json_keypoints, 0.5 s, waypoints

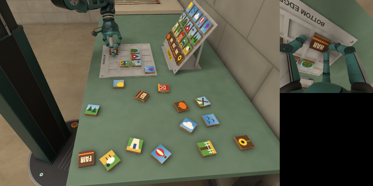R 215 390 849, 5 8 -100, -35 93 6, 52, tips 0 -69 153, 15 9 151, -15 8 151. Base. Camera 603 -464 1378, -19 70 -69, 96 27 1
{"arm": {"points": [209.0, 380.3, 968.6, 227.2, 356.7, 847.0, 201.8, 423.8, 851.4], "thumb": [0.0, -68.9, 153.1], "index": [14.8, 8.5, 151.1], "middle": [-14.6, 8.4, 151.0]}, "base": [0.0, 0.0, 0.000]}

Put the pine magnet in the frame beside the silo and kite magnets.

{"arm": {"points": [201.9, 315.7, 1003.3, 233.0, 327.4, 882.8, 206.4, 388.9, 902.1], "thumb": [0.0, -65.9, 153.1], "index": [14.3, 8.4, 151.0], "middle": [-14.2, 8.3, 150.8]}}
